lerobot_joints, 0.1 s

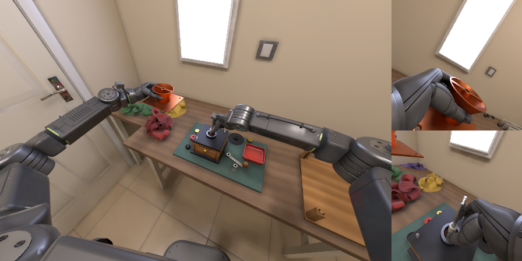R joints 82 30 -89 100 50 -56 89, 575 15 154, 0 43 -90, 100 1 0, 15, tips 13 20 104, 13 60 106, 5 36 62, -9 34 55, -18 33 50. L joints 56 62 -52 86 142 -29 7, 625 251 291, 15 -96 -23, -98 -12 -15, 64, tips 12 1 105, 17 -82 106, 3 -68 106, -10 -73 102, -24 -87 86. Torso joints 701. Base. Camera 135 16 574, 70 12 -70, 18 -98 0
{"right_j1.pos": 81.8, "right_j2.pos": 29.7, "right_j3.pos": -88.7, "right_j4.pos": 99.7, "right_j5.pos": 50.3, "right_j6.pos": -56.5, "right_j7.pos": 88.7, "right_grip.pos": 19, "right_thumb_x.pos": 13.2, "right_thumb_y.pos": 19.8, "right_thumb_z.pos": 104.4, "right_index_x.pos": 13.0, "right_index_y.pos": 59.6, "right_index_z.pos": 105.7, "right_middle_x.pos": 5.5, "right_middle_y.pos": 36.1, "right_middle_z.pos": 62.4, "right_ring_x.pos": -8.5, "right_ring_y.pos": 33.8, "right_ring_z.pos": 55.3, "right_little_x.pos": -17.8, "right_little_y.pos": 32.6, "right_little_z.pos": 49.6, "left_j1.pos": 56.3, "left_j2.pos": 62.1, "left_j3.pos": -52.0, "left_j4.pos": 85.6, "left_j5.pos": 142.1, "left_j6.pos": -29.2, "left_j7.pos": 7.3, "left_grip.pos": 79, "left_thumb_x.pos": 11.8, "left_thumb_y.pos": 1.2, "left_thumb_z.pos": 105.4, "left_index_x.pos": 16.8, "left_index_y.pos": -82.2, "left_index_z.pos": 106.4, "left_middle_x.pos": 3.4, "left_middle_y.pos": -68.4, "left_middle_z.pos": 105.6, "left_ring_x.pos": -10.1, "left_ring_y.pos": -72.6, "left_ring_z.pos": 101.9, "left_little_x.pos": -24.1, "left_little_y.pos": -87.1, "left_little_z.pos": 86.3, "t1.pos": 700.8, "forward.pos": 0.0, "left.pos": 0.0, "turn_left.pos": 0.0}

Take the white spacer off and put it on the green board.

{"right_j1.pos": 81.8, "right_j2.pos": 29.8, "right_j3.pos": -88.8, "right_j4.pos": 99.8, "right_j5.pos": 50.2, "right_j6.pos": -56.4, "right_j7.pos": 88.8, "right_grip.pos": 16, "right_thumb_x.pos": 13.2, "right_thumb_y.pos": 21.7, "right_thumb_z.pos": 104.4, "right_index_x.pos": 13.0, "right_index_y.pos": 55.6, "right_index_z.pos": 105.7, "right_middle_x.pos": 5.4, "right_middle_y.pos": 36.2, "right_middle_z.pos": 62.0, "right_ring_x.pos": -8.6, "right_ring_y.pos": 33.9, "right_ring_z.pos": 55.3, "right_little_x.pos": -17.6, "right_little_y.pos": 32.6, "right_little_z.pos": 49.8, "left_j1.pos": 56.3, "left_j2.pos": 62.2, "left_j3.pos": -52.0, "left_j4.pos": 85.6, "left_j5.pos": 142.1, "left_j6.pos": -29.2, "left_j7.pos": 7.4, "left_grip.pos": 61, "left_thumb_x.pos": 12.8, "left_thumb_y.pos": -12.8, "left_thumb_z.pos": 106.4, "left_index_x.pos": 17.3, "left_index_y.pos": -78.6, "left_index_z.pos": 107.4, "left_middle_x.pos": 3.7, "left_middle_y.pos": -59.2, "left_middle_z.pos": 103.4, "left_ring_x.pos": -10.2, "left_ring_y.pos": -71.6, "left_ring_z.pos": 101.9, "left_little_x.pos": -24.8, "left_little_y.pos": -87.8, "left_little_z.pos": 85.9, "t1.pos": 700.9, "forward.pos": 0.1, "left.pos": -0.1, "turn_left.pos": 0.0}
